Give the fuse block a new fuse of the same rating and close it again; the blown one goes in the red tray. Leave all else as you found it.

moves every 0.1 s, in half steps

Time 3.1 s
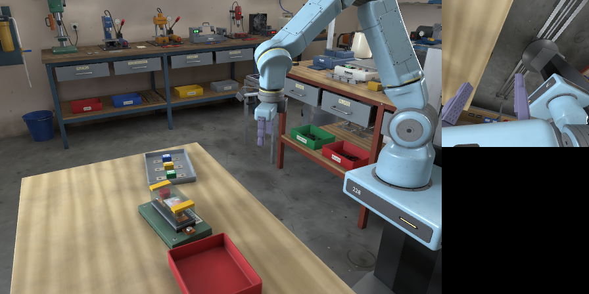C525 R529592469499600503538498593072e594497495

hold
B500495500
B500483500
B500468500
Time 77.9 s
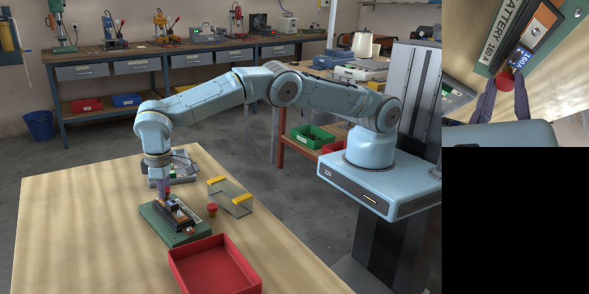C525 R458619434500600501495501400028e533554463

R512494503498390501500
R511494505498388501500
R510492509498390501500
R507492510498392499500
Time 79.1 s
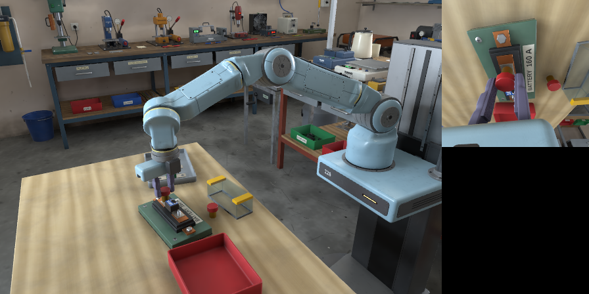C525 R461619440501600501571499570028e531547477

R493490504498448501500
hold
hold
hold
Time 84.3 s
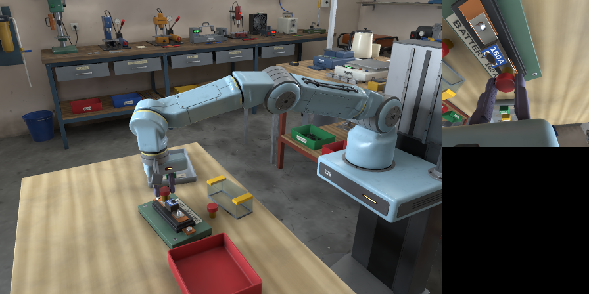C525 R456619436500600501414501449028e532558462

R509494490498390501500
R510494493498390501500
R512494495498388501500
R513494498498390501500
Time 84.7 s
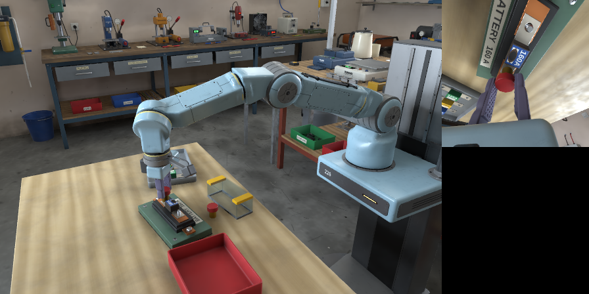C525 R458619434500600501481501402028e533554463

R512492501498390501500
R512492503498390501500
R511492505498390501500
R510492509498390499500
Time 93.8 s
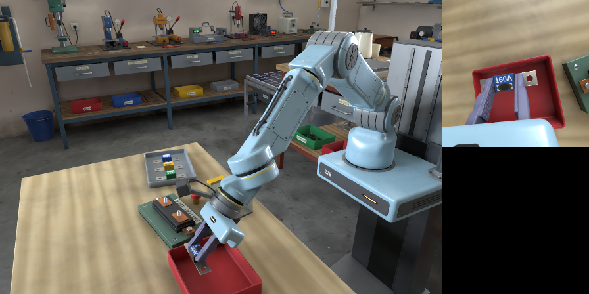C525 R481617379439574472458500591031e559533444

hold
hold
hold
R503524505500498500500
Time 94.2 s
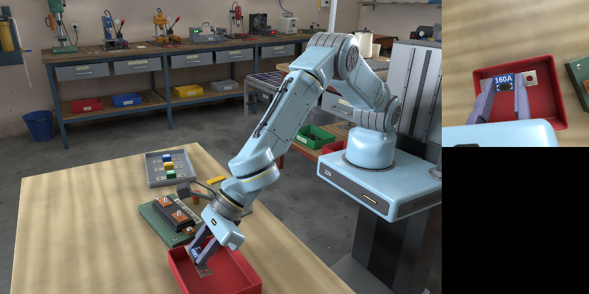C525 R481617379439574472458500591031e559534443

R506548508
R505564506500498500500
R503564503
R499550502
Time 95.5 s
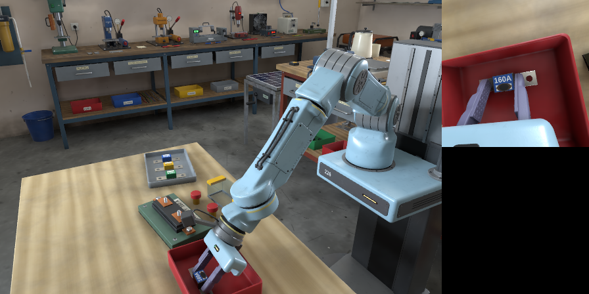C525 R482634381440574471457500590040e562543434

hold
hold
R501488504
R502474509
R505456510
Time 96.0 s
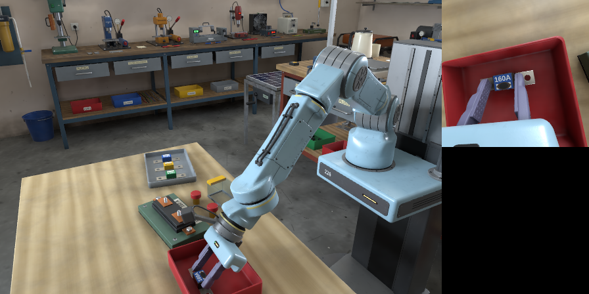C525 R482631382439574471457500590040e562541436

R509442511
R500428529500510500500
R489422553500520500500
R481436578501532498500
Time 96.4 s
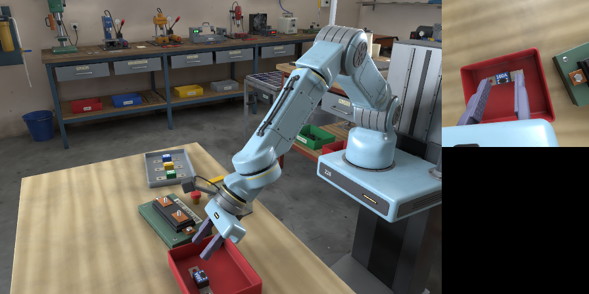C525 R481616388437574475463500593040e563529444

R476456597501540498500
R472478610500546500500
R473494613500550500500
R473500613500550500500
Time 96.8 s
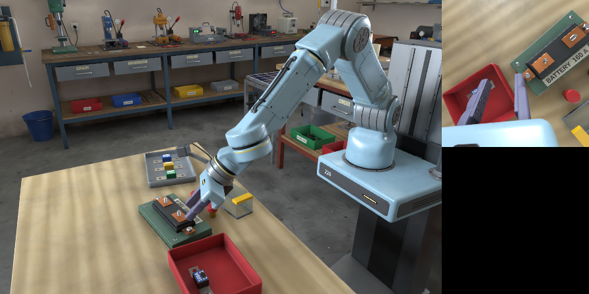C525 R476610411433574497496500600040e565523449

R473502613502550501500
R474502617502550501500
R474502615500550500500
R474500615500550500500
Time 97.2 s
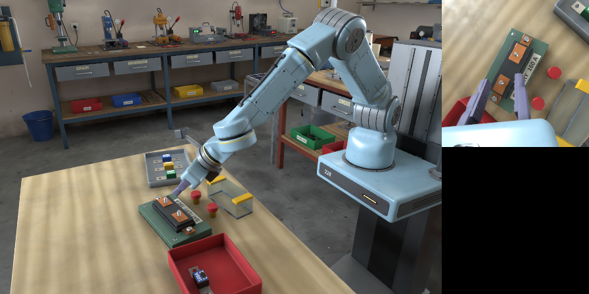C525 R470610436437574522533500594040e563523451

R477500614501550498500
R477500612501550498500
R477500612500550500500e468518518
R477500614502550501500
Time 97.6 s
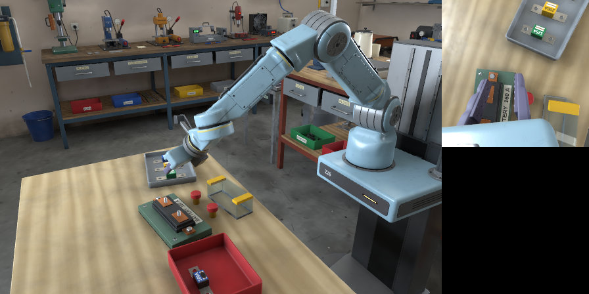C525 R465610462450575544567500575040e556526456

R478500610500548500500
R477500612500548500500
R477502612501548498500
R479510608500546500500
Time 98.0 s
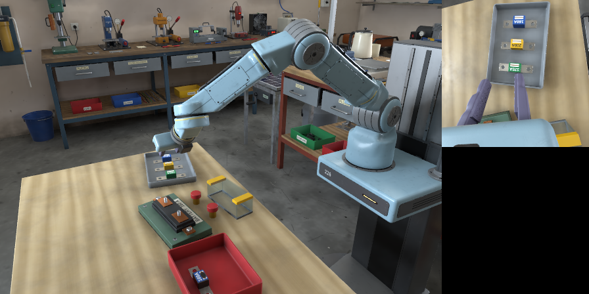C525 R460610487470575559589500545040e546531463

R478522604500538500500
R480542596500524500500
R480558584500510500500
R485556564502504501500
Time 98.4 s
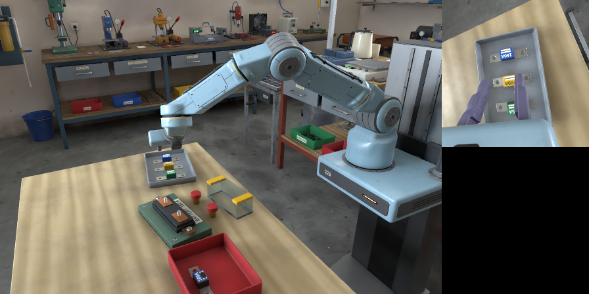C525 R455618508482575564596500527040e536540472

R490542543
R494520519
R498506506
hold
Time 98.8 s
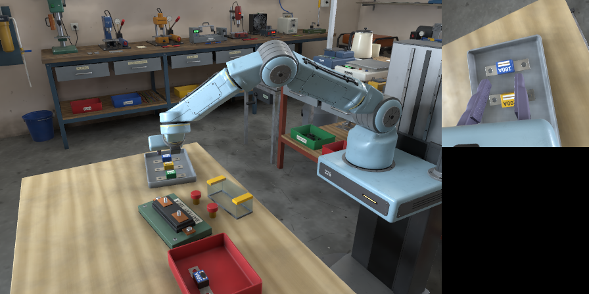C525 R454624514483574565597500526040e533544475

hold
hold
hold
R497516512
R493532523
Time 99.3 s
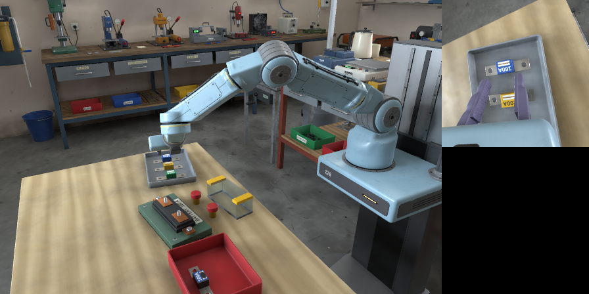C525 R454625514482574565596500526040e532545475

R490536526
R491530524
R490524520
R490518514
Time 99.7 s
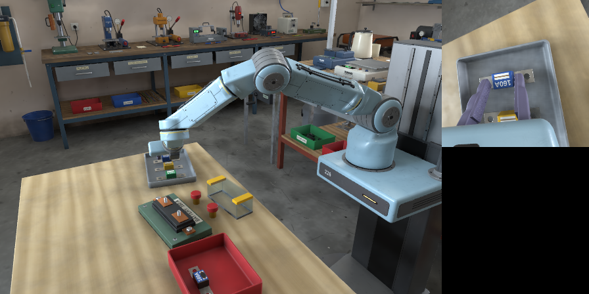C525 R452632520482574565596500526040e529550478

R494508505
hold
R500500500
R500500500500502500460
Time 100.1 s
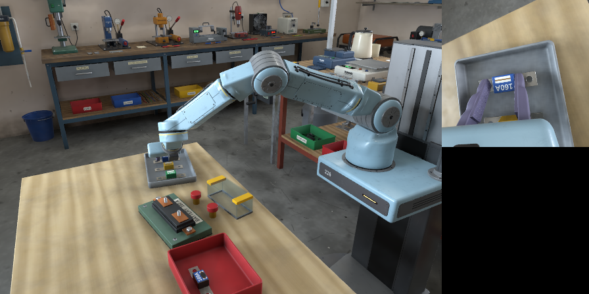C525 R451633520482574565596500526040e528551479

hold
hold
hold
hold
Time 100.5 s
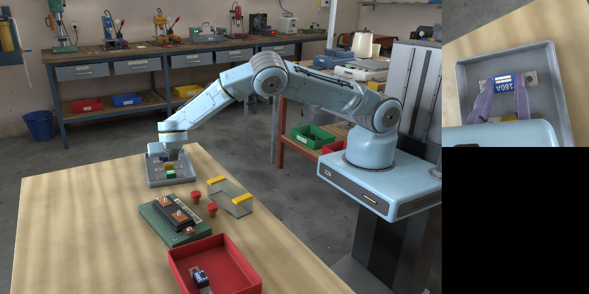C525 R451633520483574565597500526031e528551479

hold
hold
hold
R500476500
R499452496500496500500
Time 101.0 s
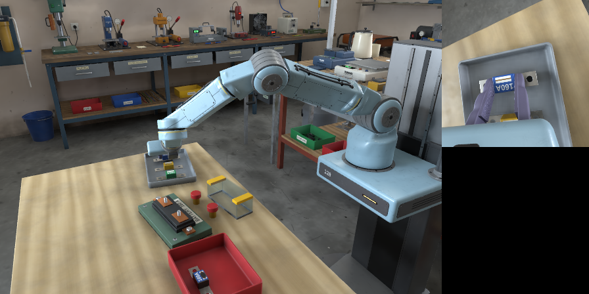C525 R451632520483574565597500526031e529550479

R501428475500484500500
R504420451500468500500
R506428423500450500500
R507446406500436500500
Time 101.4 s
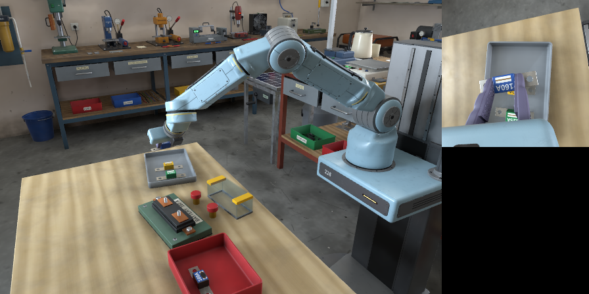C525 R452616510468574559588500548031e538535476

R507472392500426500500
R507490385500422500500
R508500379498418499500
R511502378498418499500
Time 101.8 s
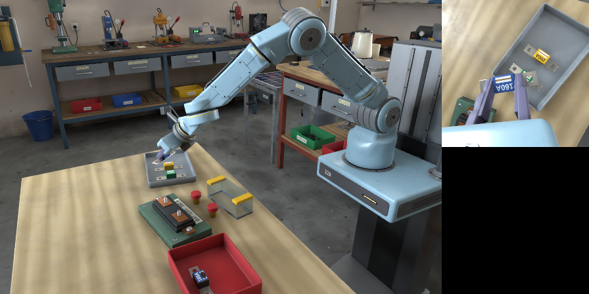C525 R454612482439575527540499592031e548524472

R512500381499420502500
R513500385500422500500
R513500400498430499500
R509498421498444499500
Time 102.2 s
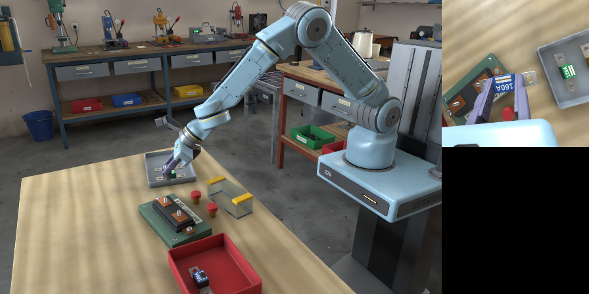C525 R456612461434575494491500600031e551520474

R509502428500450500500
R508502431500454500500
R509504434498458499500e465516571
R507506440498462499500e461524570
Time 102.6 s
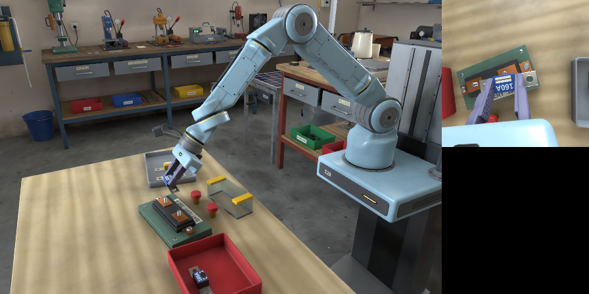C525 R459613443441575470454500589031e545521487

R510510438500464500500e459534563
R504518451499480502500
R504526464498492499500
R503518476
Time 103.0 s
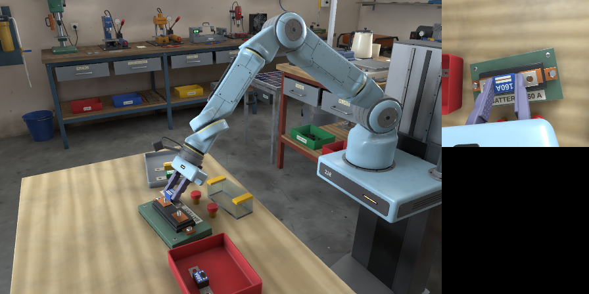C525 R461617433446575461442500581031e540527491

hold
hold
hold
R502510501500502500500
R502516501
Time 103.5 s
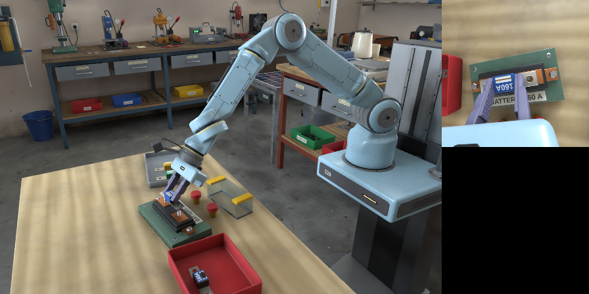C525 R461619433446575462442500582031e540527489

R501516498500502500500
R499514502
R500514500
R502518501
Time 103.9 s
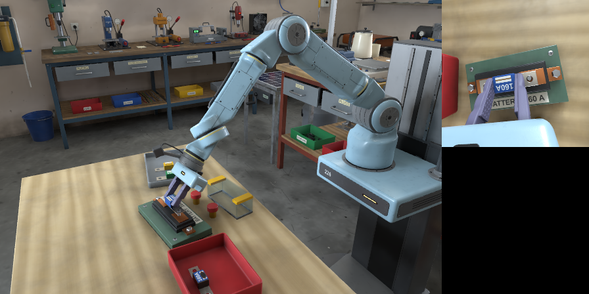C525 R461622433445575462443500582031e540528484

R499516502
R502512501
R499506502
R502504501
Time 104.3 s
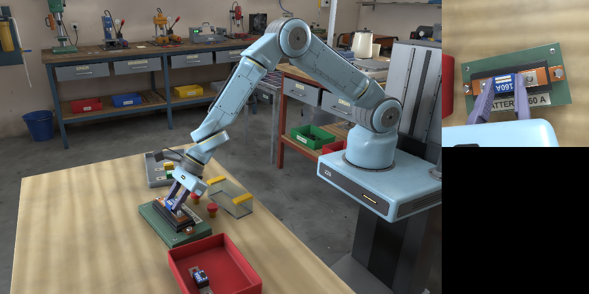C525 R461624433445575462443500582031e540529481

hold
hold
R500504500500500500510
R500504500500500500506
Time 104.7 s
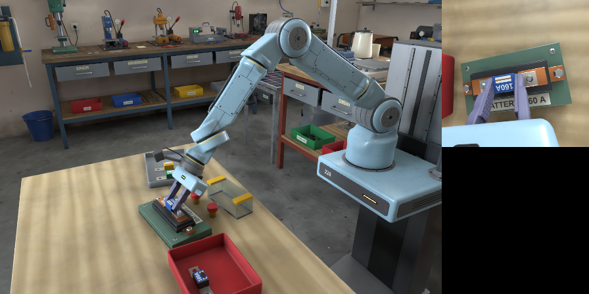C525 R461624433445574462443500582034e541529480

hold
hold
hold
hold
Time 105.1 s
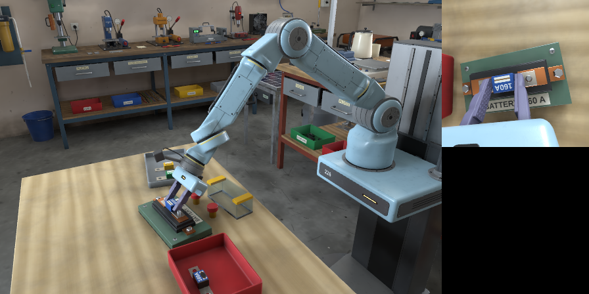C525 R461624433445574462443500582037e541529480

R501494502
R502484507
R509472511
R515466513501504498503
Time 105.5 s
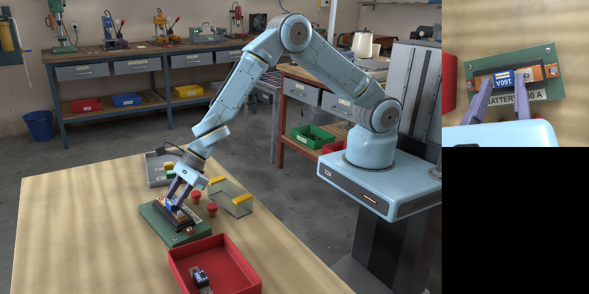C525 R462620435445575462443500582037e542526483

R517474520508524488500
R517488528513544477500e510486509
R519496528513554470500e509492492
R525500528510558467500
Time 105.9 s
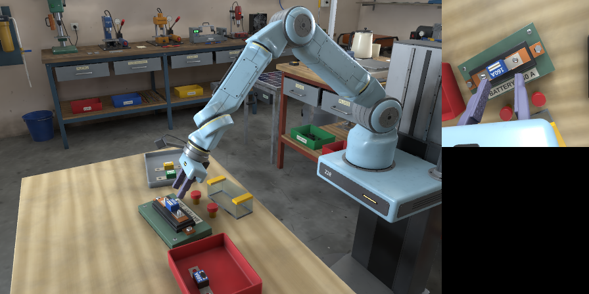C525 R466617440451586486473500596040e544523486

R526504533507566462500
R529504529502568459500
R529504529496570457500
R530504532492574456500
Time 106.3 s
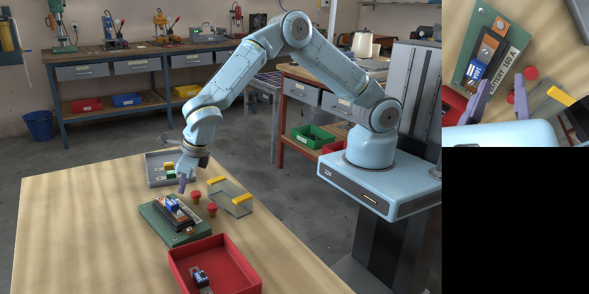C525 R472618447478597505526501597040e542525485

R535512535487572459500
R541522539483564466500
R533528537490540478500
R523528528497516491500
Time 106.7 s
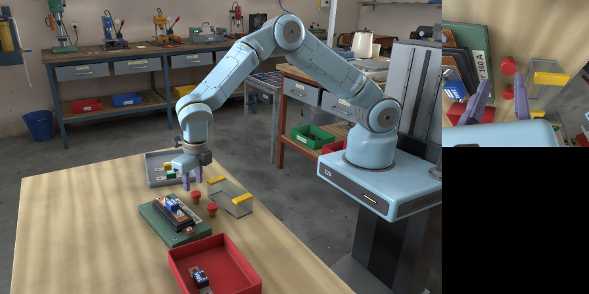C525 R479623455500600500560500580040e539528491

R513518514
hold
hold
hold
hold
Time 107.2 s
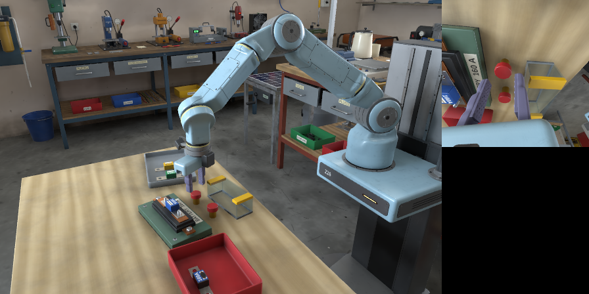C525 R481624456500600500561500579040e539528492

R496520499
R495538496
R495536494
R496524493
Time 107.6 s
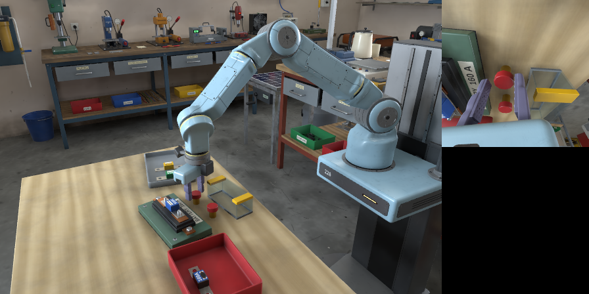C525 R480631455500600500561500580040e536531491

R497512495
R498506499
hold
R500500500500500500460
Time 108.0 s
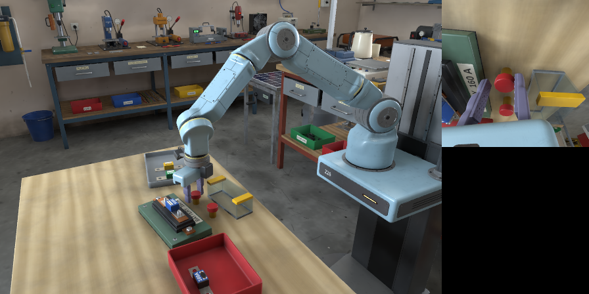C525 R479632455500600500561500580040e536532490

R500500500
hold
hold
hold
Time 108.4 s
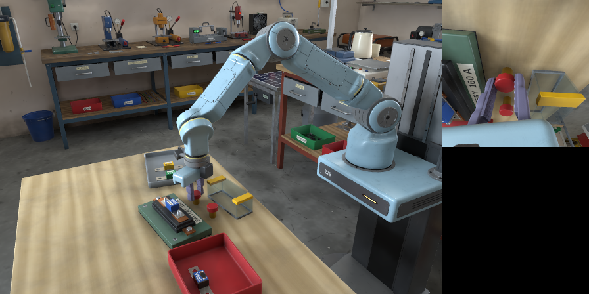C525 R479632455500600500561500580028e536532490

hold
hold
hold
R500478500500496500500
R500454500500494500500
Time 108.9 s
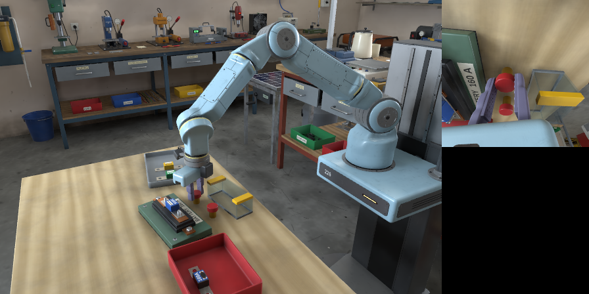C525 R479630455500600500560499580028e536532491

R497432497499492502500
R490424491500490500500
R467438476500490500500
R445462459
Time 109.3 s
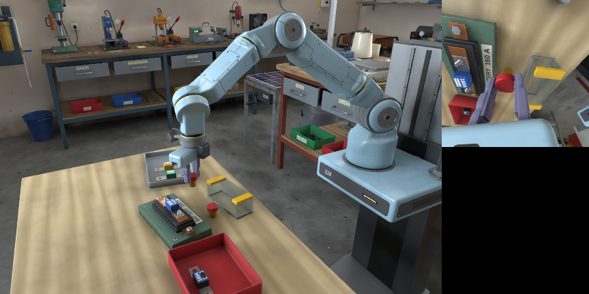C525 R476615453500600500554500584028e539528490

R434486449
R436498450
R449508460500500500500
R466512473
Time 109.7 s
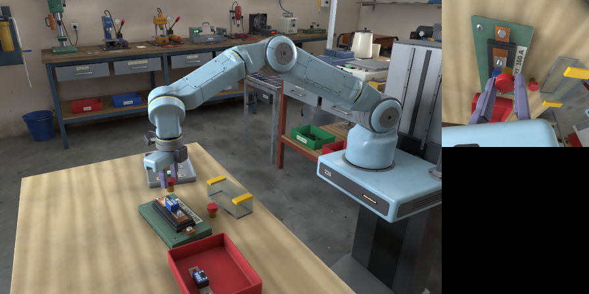C525 R463614442500600500554499584028e532542481

R483508487
hold
hold
hold
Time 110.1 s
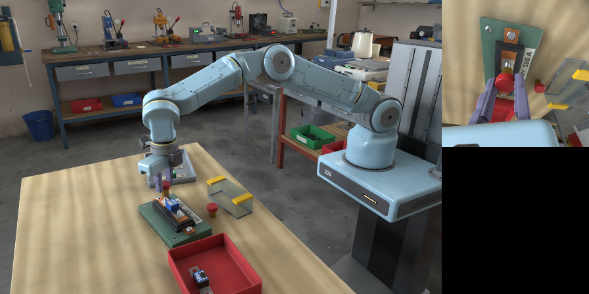C525 R461615441500600500554500584028e531545479

R496506499
R496512501
R496514501
R499512502
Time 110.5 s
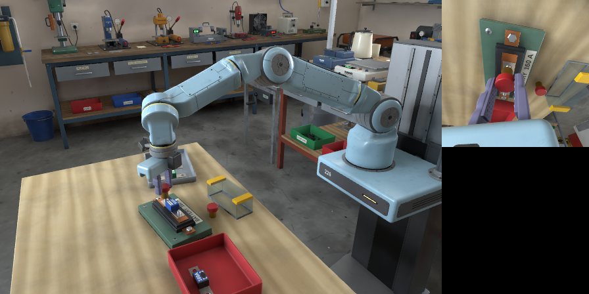C525 R460617441500600500554500584028e530547479

R500512500
R500514500
R500516500
hold
hold
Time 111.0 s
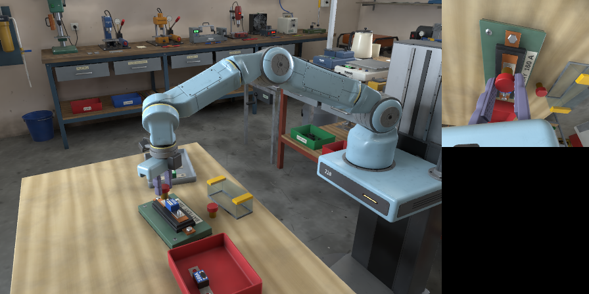C525 R460618441499600499554501584028e530547479

R500506500
R500498500
R500490500
R501484498
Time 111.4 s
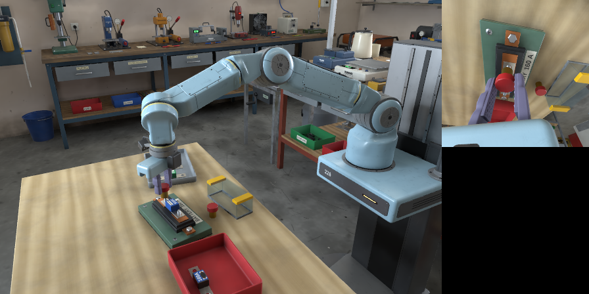C525 R460616441500600500554500584028e530547479

R500488500
hold
hold
hold
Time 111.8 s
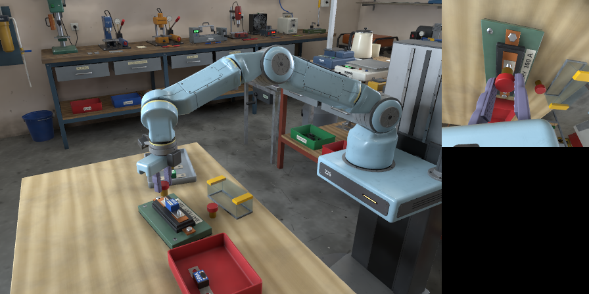C525 R460615441500600500554500584028e530546479

R502506499
R504514499
R502514499
R500512500
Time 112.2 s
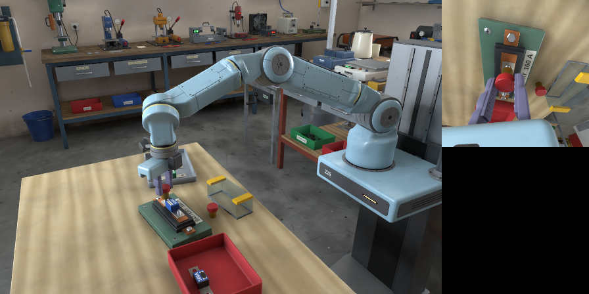C525 R460618441500600500554500584028e530547479

R500512500
R500512500
hold
hold
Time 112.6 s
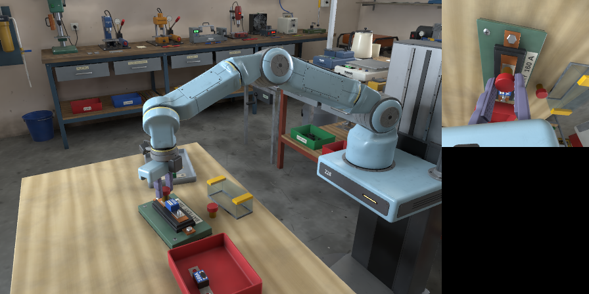C525 R460619441500600500554500584028e530547479

R503504497500534500500
R508504494500570500500
R507504492501588498500
R507504490501598498500
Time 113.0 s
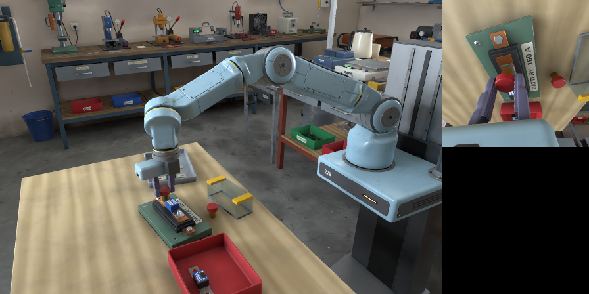C525 R462619439500600500588500547028e531546477

R505504489501604498500
R503504488501606498500
R501504488501606498500
R499504489501604498500
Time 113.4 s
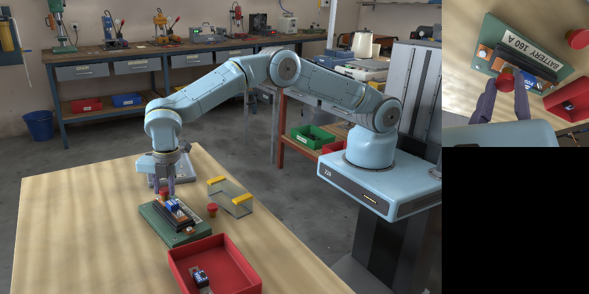C525 R462619437499600500596501470028e533546471

R497504489501606498500
R495504490501612498500
R492504491499612498500
R490504493499614498500
